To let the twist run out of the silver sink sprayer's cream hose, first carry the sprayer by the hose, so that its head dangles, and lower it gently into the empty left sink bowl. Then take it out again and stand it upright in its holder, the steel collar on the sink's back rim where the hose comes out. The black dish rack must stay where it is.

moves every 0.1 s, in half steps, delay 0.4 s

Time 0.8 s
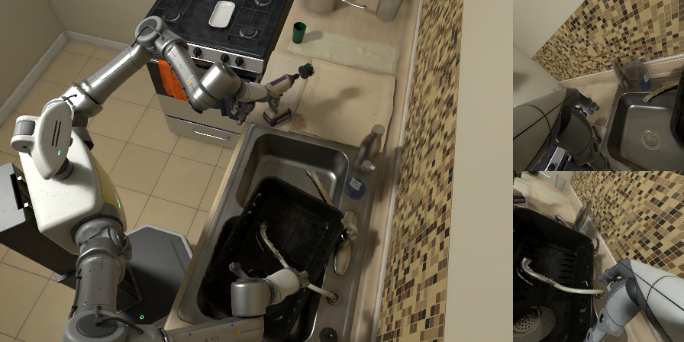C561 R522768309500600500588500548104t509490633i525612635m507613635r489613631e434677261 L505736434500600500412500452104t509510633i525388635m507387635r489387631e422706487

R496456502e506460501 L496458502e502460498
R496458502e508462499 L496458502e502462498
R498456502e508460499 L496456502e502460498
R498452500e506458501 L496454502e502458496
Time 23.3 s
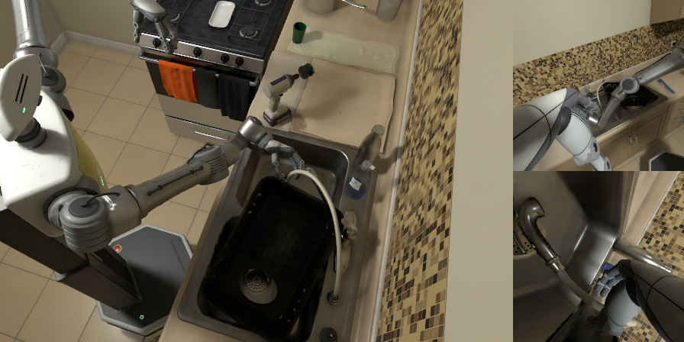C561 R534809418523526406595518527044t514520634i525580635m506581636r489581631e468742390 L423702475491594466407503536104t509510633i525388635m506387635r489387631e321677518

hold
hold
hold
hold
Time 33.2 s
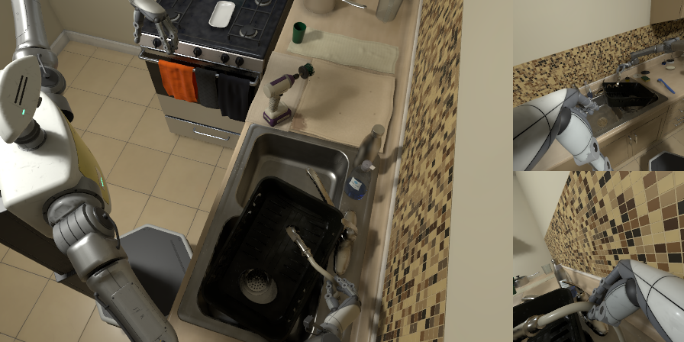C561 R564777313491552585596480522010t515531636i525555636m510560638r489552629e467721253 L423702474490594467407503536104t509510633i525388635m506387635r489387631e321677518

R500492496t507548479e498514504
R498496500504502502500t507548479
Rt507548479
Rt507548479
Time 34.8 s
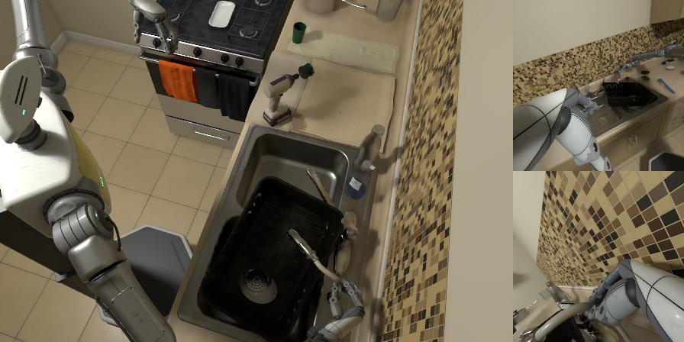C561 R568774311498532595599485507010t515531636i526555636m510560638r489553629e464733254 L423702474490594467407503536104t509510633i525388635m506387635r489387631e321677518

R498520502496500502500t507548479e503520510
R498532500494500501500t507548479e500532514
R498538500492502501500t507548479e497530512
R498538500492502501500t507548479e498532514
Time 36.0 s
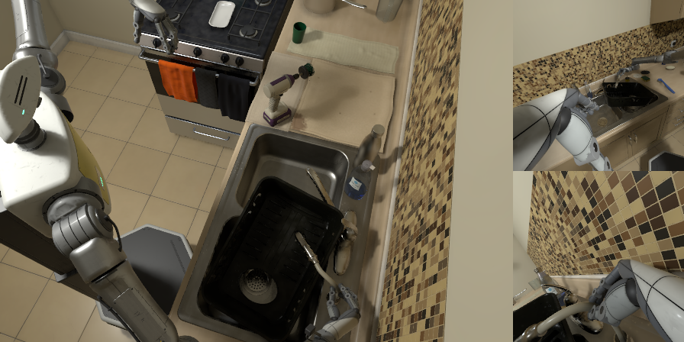C561 R568790311499542591599486507010t515531636i526555636m510560638r489552629e462745258 L423702474490594467407503536104t509510633i525388635m506387635r489387631e321677518

R498518502486502498500t507548479
R496512500486502498500t507548479
R496510500488502501500t507548479
R498510500488502501500t507548479
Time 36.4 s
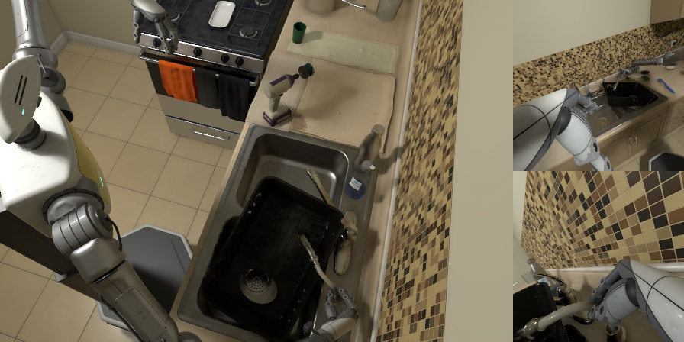C561 R568798311500549587599487507010t515531636i526555636m510560638r489552629e461749261 L423702474490594467407503536104t509510633i525388635m506387635r489387631e321677518

R498510502488502499500t507548478r500499500
R498506500492502499500t507548478
Rt507548479
Rt507548479
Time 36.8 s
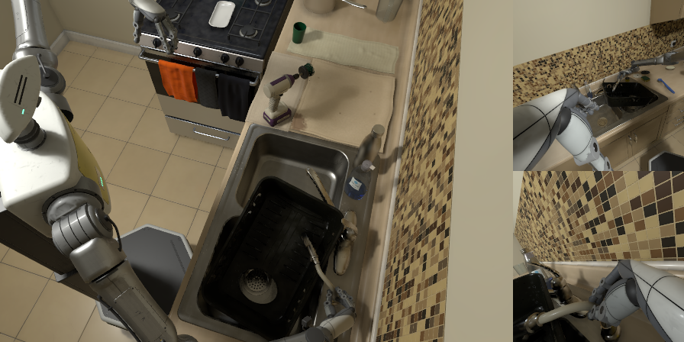C561 R568802311502557582599487507010t515531636i526555636m511560638r488552629e461747259 L423702474491594467407503536104t509510633i525388635m506387635r489387631e321677518

Rt507548479r500499500
Rt507548479
Rt507548479
Rt507548479
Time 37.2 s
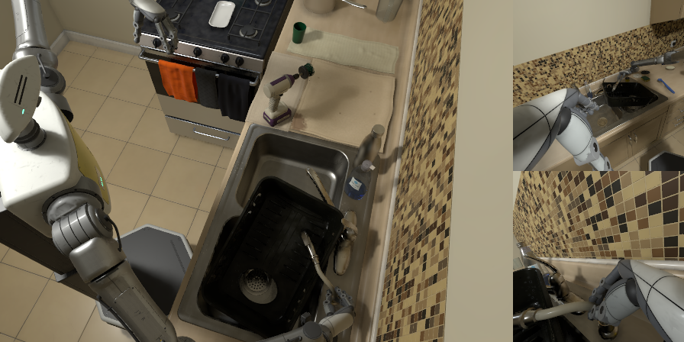C561 R568803311503561579599486507010t515531636i526555636m511560638r488551629e461746258 L423702474490594467407503536104t509510633i525388635m506387635r489387631e321677518

Rt507548479r500499500
Rt507548479
Rt507548479
Rt507548479r500499500
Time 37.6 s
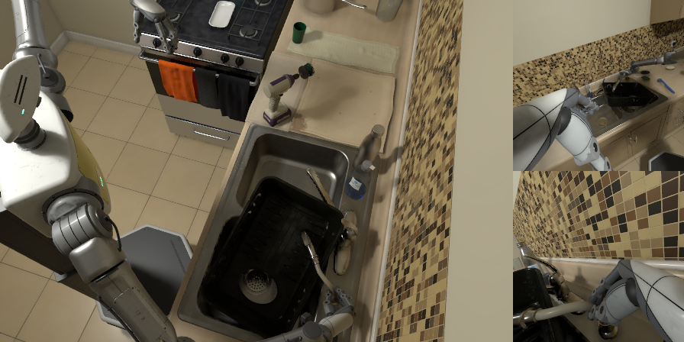C561 R568803311503561579599486507010t515531636i526555636m511560638r488550629e461746258 L423702474491594467407503536104t509510633i525388635m506387635r489387631e321677518

Rt507547479
R498498498498500498500t505541483i495483493m495485493r500504501
Rt502518493i499505500m497501497r500517503
R498498496500500500500t498492498i500523500m498520498r500528503
Rt498486498i498532501m499524499r500529502
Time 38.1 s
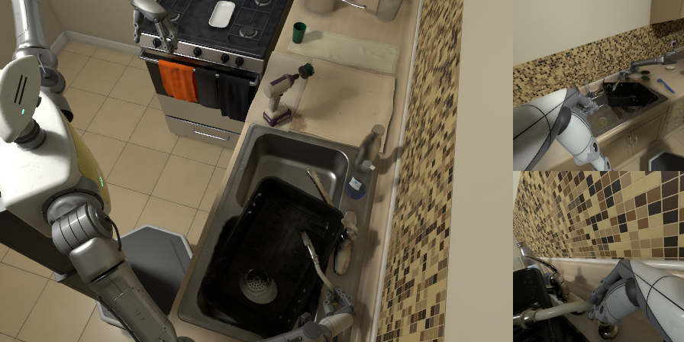C561 R568803311503561579599486507010t515531636i526555636m511560638r488549629e461746258 L423702474491594467407503536104t509510633i525388635m506387635r489387631e321677518

R500498498t497482498i498529497m498519498r500518499
Rt498488499i498515498m499510499r500510499
Rt499496499i499505499r500506499
Rt500501500
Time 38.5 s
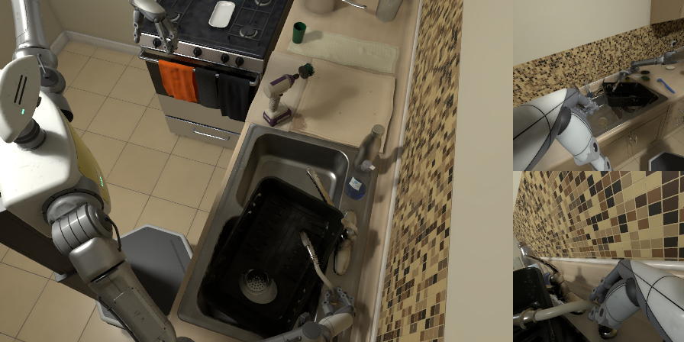C561 R568803311503561579599486507022t515529635i526565637m508570636r488570632e461746258 L423702474491594467407503536104t509510633i525388635m506387635r489387631e321677518

Ri500499500
hold
hold
hold
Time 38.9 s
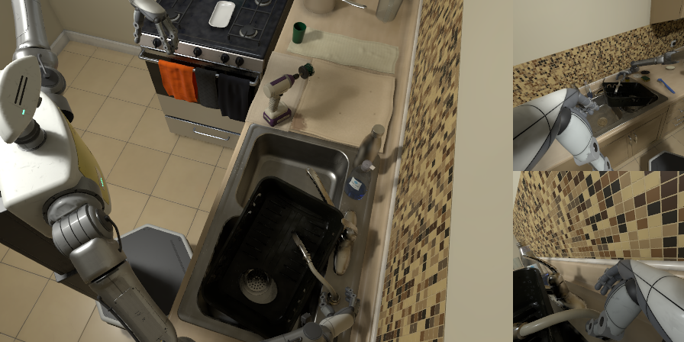C561 R568804311503561579599486507055t513515633i524586635m507585635r488585631e461746258 L423702474490594467407503536104t509510633i525388635m506387635r489387631e321677518

hold
R498498500
hold
hold
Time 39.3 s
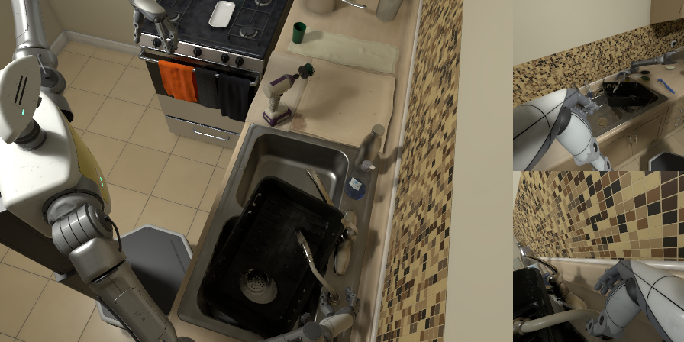C561 R568804311503561579599486507054t513516634i524586635m507586635r488586631e461746258 L423702474490594467407503536104t509510633i525388635m506387635r489387631e321677518

hold
hold
hold
hold
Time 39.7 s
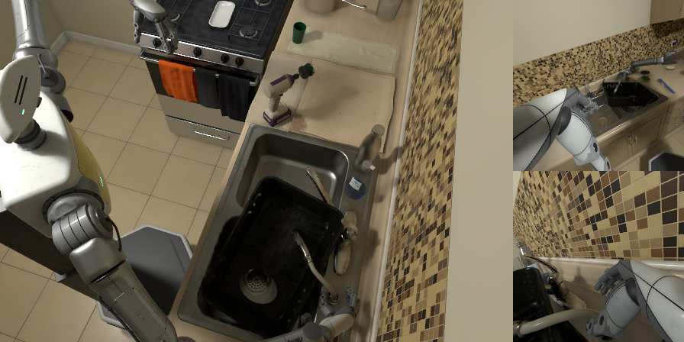C561 R568804311503561579599486507053t513516634i524586635m507586635r488586631e461746259 L423702474490594467407503536104t509510633i525388635m506387635r489387631e321677518

hold
hold
hold
Re501510506
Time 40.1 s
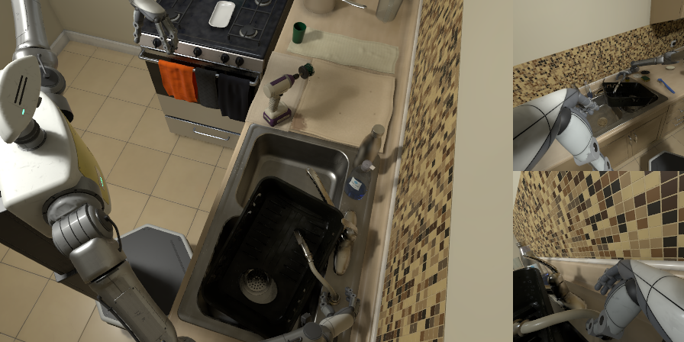C561 R568804311503561579599486507053t513516634i524586635m507586635r488586631e461746259 L423702474490594467407503536104t509510633i525388635m506387635r489387631e321677518

Re493528511
R498498502e486546518
Re483554524
Re484558530
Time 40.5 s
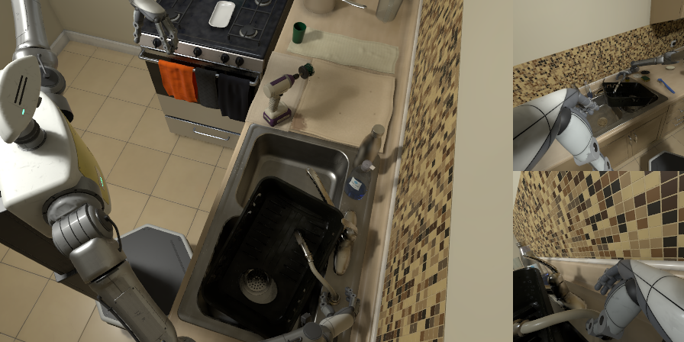C561 R568804311503561579599486507053t513516634i524586635m507586635r488586631e461746259 L423702474490594467407503536104t509510633i525388635m506387635r489387631e321677518

R498496500e488556535
R497484494e492532519
R496464485e495500495
R494440481496498500500e495474473
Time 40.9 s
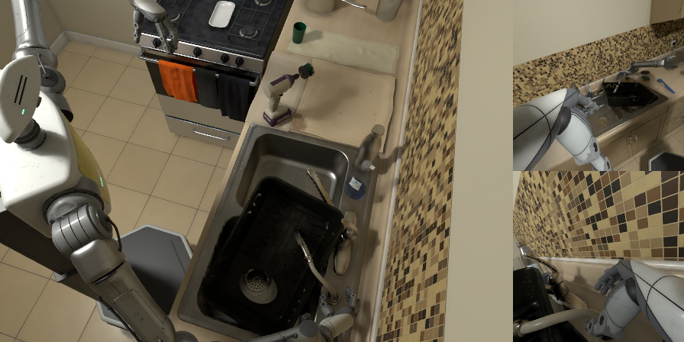C561 R568804311503561579599486507053t513516634i524586635m507586635r488586631e458754261 L423702474490594467407503536104t509510633i525388635m506387635r489387631e321677518

R492422481490498497500
R486430500481496494500
R481452526473494491500
R479470544467492490500
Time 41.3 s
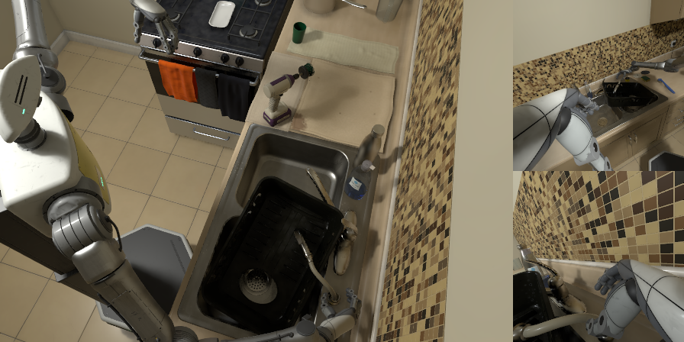C561 R568799309503562579599486507053t513516634i524586635m507586635r488586631e455760264 L423702474490594467407503536104t509510633i525388635m506387635r489387631e321677518

R478474548465492490500
R476474548467492490500
R476474546467492488500
R476476546467490488500
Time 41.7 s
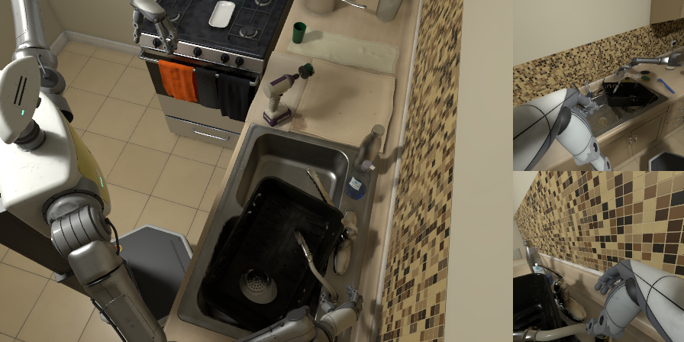C561 R566788310504573568598483513053t513516634i524586635m507586635r488587631e453751255 L423702474490594467407503536104t509510633i525388635m506387635r489387631e321677518

R476476548467490488500
R476478548465492490500
R474478549465494490500
R469482555465496490500
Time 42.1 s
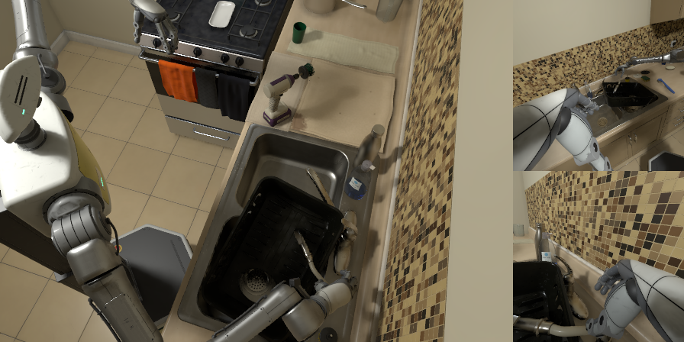C561 R561783319507588548595480523053t513516634i524586635m507586635r488587631e453744251 L423702474490594467407503536104t509510633i525388635m506387635r489387631e322677518

R462490562465498488500
R455498571467502488500
R448504580467504488500
R441510586467506486500
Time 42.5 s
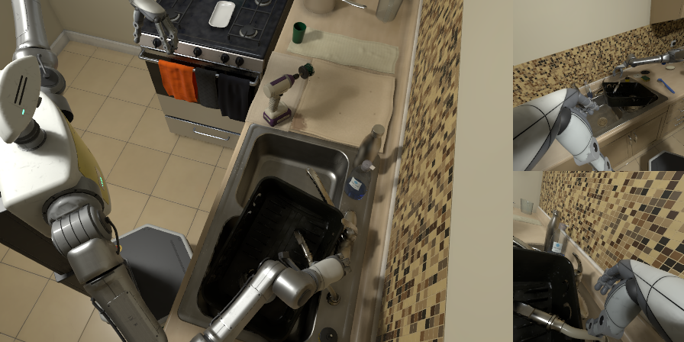C561 R558780327511595528593480532053t513516634i524586635m507586635r488587631e456744253 L423702474490594467407503536104t509510633i525388635m506387635r489387631e322677518

R439516587467510486500
R449532576471510489500
R465548560475508491500
R482552532485504494500e507530545
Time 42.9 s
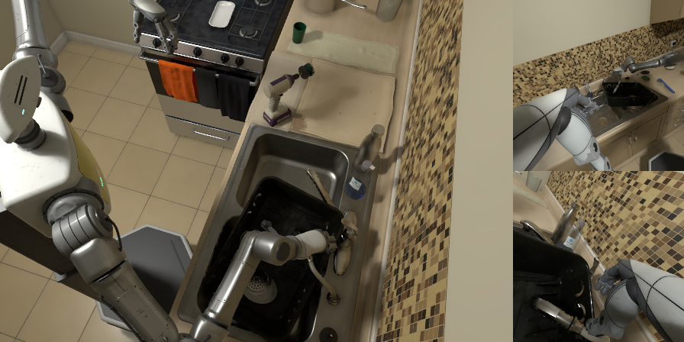C561 R548780342521598500591480536053t513516634i524586635m507586635r488587631e461750261 L423702474490594467407503536104t509510633i525388635m506387635r489387631e322677518

R499544508
R503528494
R501512492
hold
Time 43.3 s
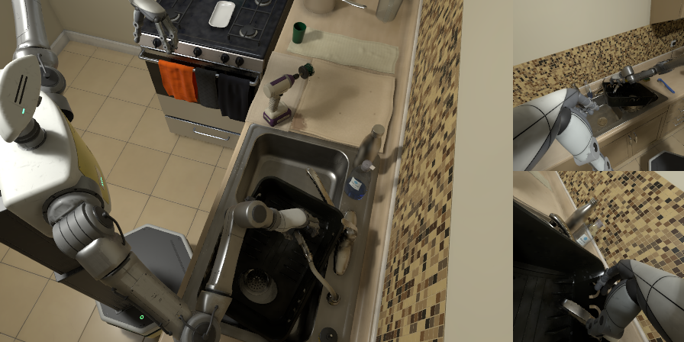C561 R539787356529594480592479534053t513516634i524586635m507586635r488587631e466761276 L423702475490594467407503536104t509510633i525388635m506387635r489387631e322677518

hold
hold
hold
hold
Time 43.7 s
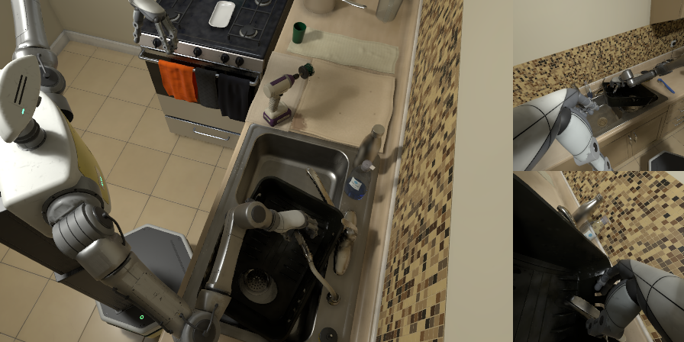C561 R539792356529593479592479534053t513516634i524586635m507586635r488587631e465763278 L423702474491594467407503536104t509510633i525388635m506387635r489387631e321677518

R498498496
hold
hold
hold
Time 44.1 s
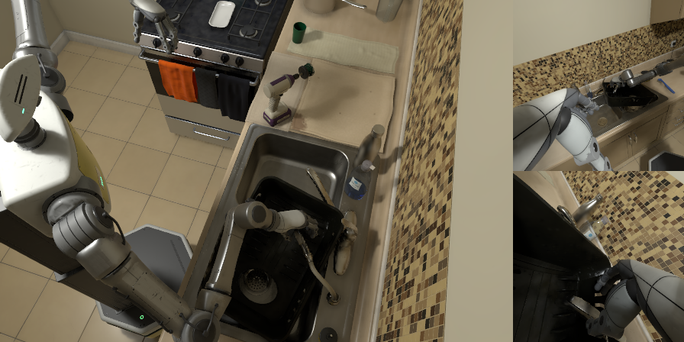C561 R540792356529593479592479534053t513516634i524586635m507586635r488587631e465763278 L423702475491594466407503536104t509510633i525388635m506387635r489387631e321677518

R503512494t500503500i500498500m500497500r500497500
R507526491t501505500i500496500m500495500r500495500
R509534491
R509534491t501504500i500496500m500497500r500496500
R509532491t500508499i500496500m500498500
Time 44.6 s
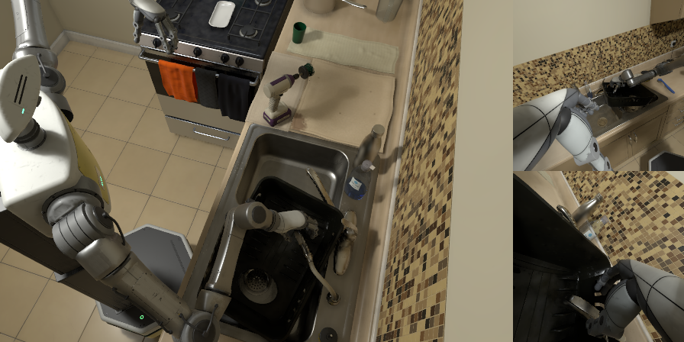C561 R540792356529593479592479534053t513516634i524586635m507586635r488587631e465763278 L423702475491594467407503536104t509510633i525388635m506387635r489387631e321677518

R507528493t500499500i500500501r500499500
R503516494t500502500i500499500m500499500
R500506496t499497501
hold
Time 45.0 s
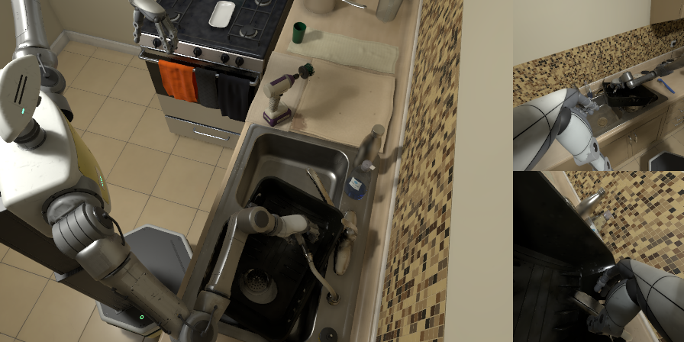C561 R542799354529593479592479534044t514521634i524582635m507581635r488582631e463765278 L423702475491594467407503536104t509510633i525388635m506387635r489387631e321677518

hold
Rt500502500m500499500r500498500
R498498500t501506500i501496500m500495500r500495500
hold
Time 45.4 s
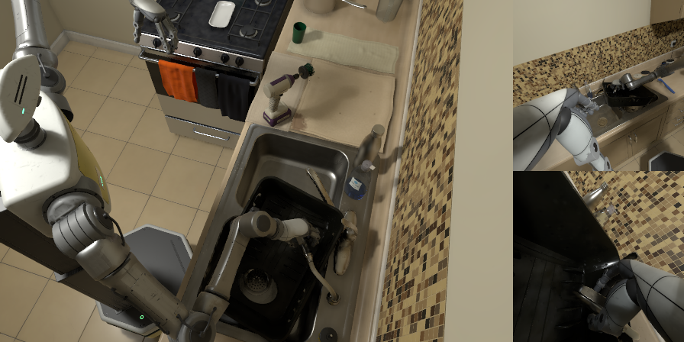C561 R543803353529593479592479534040t514523634i524579635m507579635r488580631e462766278 L423702475491594467407503536104t509510633i525388635m506387635r489387631e321677518

Rt501505500m500495500r500495500
Rt501504500i500496500m500495500r500495500
Rt501504500m500495500r500495500
Rt501504500i500497500m500495500r500495500
Rt500499500i500496500m500498500r500495500
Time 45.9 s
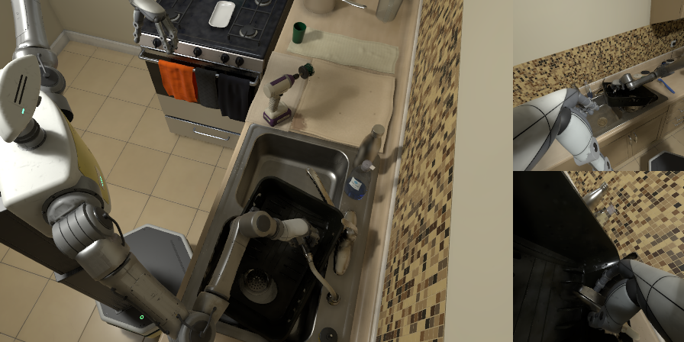C561 R543803353529593479592479534032t515527634i525576635m507575635r488576631e462766278 L423702475491594467407503536104t509510633i525388635m506387635r489387631e321677518

Rt500499500m499500500r500495500
Ri500496501m500501500r500495500
Ri500496501r500501500
Ri500495500r500501500
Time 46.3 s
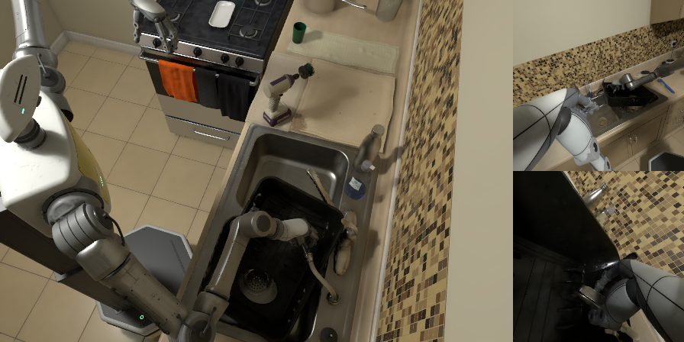C561 R543803353529593479592479534026t515530635i525572635m507571636r489570631e462766278 L423702475491594467407503536104t509510633i525388635m506387635r489387631e321677518

Rt501503499i499498499m500499499r500499499
Rt502517496i498492497m500495498
Rt503530490i498485494m499491497r500496499
Rt504538485i497478492m499490497r500495498
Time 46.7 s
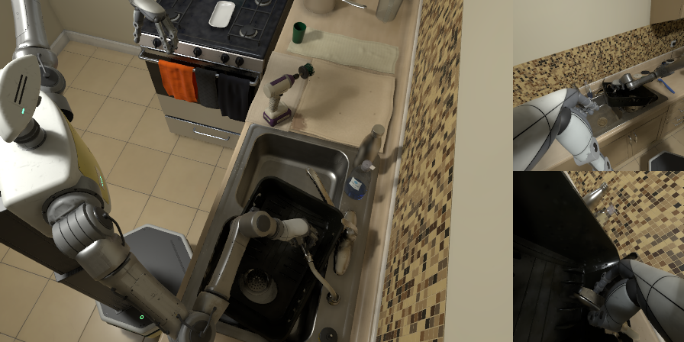C561 R543803353529593479592479534027t515527635i525568636m507571636r489568632e462766278 L423702475491594467407503536104t509510633i525388635m506387635r489387631e321677518

Rt504536485i497478491r500494498
Rt504536485m500491496
Rt504535486i498477491
Rt503535486
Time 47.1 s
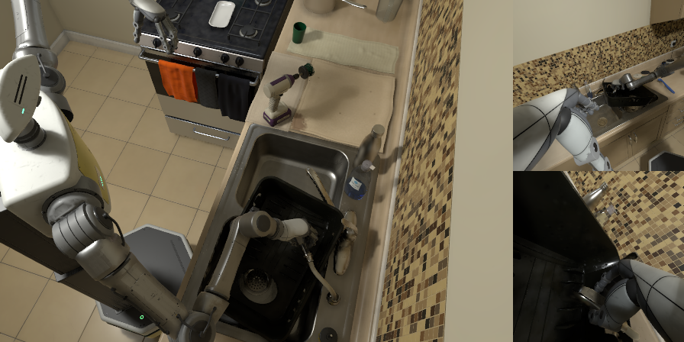C561 R543803353529593479592479534022t515530634i525568636m506568635r488567631e462766278 L423702475491594467407503536104t509510633i525388635m506387635r489387631e321677518

Rt503535486
R498496498t503536485i497478491
R500486496506500501500t503536485
R505474493514500504500t503536485
